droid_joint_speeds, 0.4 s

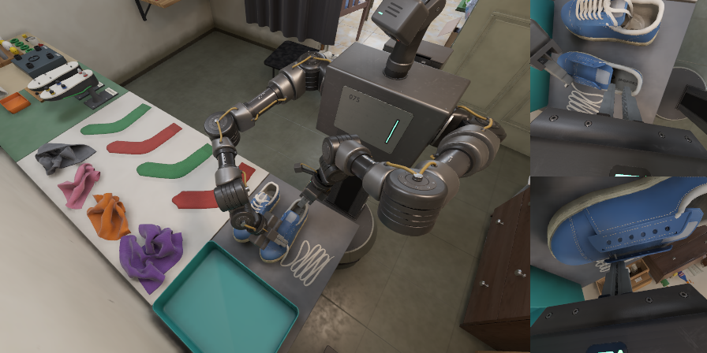R joints 80 19 -89 78 -63 24 63, 527 -21 84, -27 57 -77, -95 -6 29, 1. L joints 106 -5 -105 126 -67 -18 132, 384 -47 140, 27 -24 -93, -96 -7 -26, 14. Torso joints 718. Base. Camera 767 148 920, -41 -39 -83, -65 76 -4

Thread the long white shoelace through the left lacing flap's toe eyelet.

[0.00, 0.00, 0.00, 0.00, 0.00, 0.00, 0.00, 0.85, 0.01, 0.10, -0.01, 0.15, -0.01, -0.04, 0.04, 0.87, 0.000, 0.000, 0.000, 0.000]
